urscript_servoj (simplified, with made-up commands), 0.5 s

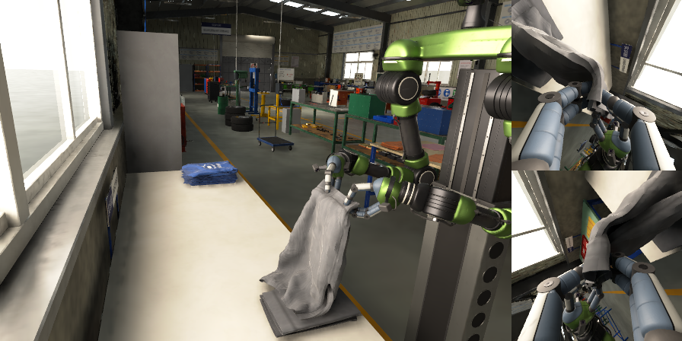R joints 4 -30 139 85 -46 115, 422 -71 381, 58 64 -50, -45 -26 -85, 1, tips 0 -9 142, 12 10 145, -12 9 145. L joints -5 -30 139 81 -37 116, 421 44 381, 58 -64 -50, 45 -26 86, 0, tips 0 8 142, 12 -10 145, -12 -8 144. Torso joints 758. Base. Camera 978 823 746, -31 -91 -28, -95 32 3
right: servoj([0.0711, -0.5247, 2.4283, 1.4763, -0.7967, 2.0133])
right: rq_move(253)
right: set_thumb([0.000, -0.009, 0.142])
right: set_index([0.012, 0.010, 0.145])
right: set_middle([-0.012, 0.009, 0.145])
left: servoj([-0.0805, -0.5277, 2.4280, 1.4140, -0.6526, 2.0323])
left: rq_move(255)
left: set_thumb([0.000, 0.008, 0.142])
left: set_index([0.012, -0.010, 0.145])
left: set_middle([-0.012, -0.008, 0.144])
set_torso([0.758])
set_base([0.000, 0.000, 0.0000])

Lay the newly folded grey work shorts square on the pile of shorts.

right: servoj([0.0635, -0.6028, 2.4330, 1.5370, -0.7838, 1.9270])
right: rq_move(255)
right: set_thumb([0.000, 0.014, 0.128])
right: set_index([0.012, -0.009, 0.135])
right: set_middle([-0.012, -0.011, 0.135])
left: servoj([-0.0724, -0.6051, 2.4357, 1.4889, -0.6530, 1.9440])
left: set_thumb([0.000, -0.015, 0.128])
left: set_index([0.012, 0.010, 0.135])
left: set_middle([-0.012, 0.010, 0.135])
set_base([0.000, 0.000, -0.0001])
